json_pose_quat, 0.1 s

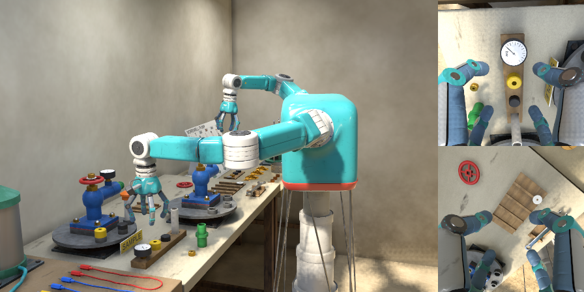R 387 -378 275, 14 1 -99, -91 39 -13, 65, tips 0 -39 123, 38 0 123, 0 40 124, -39 0 123. L 513 454 143, 3 -3 -100, 86 50 1, 74, tips 0 43 123, 43 0 123, 0 -44 123, -43 0 123. Base. Camera 101 1750 605, 15 -97 -19, -99 -15 -2
{"right": {"position": [0.387, -0.378, 0.275], "rotation": [0.060, -0.553, 0.830, -0.036], "gripper": 0.065, "thumb": [0.000, -0.039, 0.123], "index": [0.038, 0.000, 0.123], "middle": [0.000, 0.040, 0.124], "ring": [-0.039, 0.000, 0.123]}, "left": {"position": [0.513, 0.454, 0.143], "rotation": [0.019, 0.498, 0.867, -0.008], "gripper": 0.074, "thumb": [0.000, 0.043, 0.123], "index": [0.043, 0.000, 0.123], "middle": [0.000, -0.044, 0.123], "ring": [-0.043, 0.000, 0.123]}, "base": [0.000, 0.000, 0.000]}

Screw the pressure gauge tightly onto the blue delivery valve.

{"right": {"position": [0.387, -0.378, 0.274], "middle": [0.000, 0.040, 0.123]}, "left": {"position": [0.525, 0.473, 0.120], "rotation": [0.007, 0.328, 0.945, -0.006], "thumb": [0.000, 0.044, 0.123], "index": [0.044, 0.000, 0.123], "ring": [-0.044, 0.000, 0.123]}}
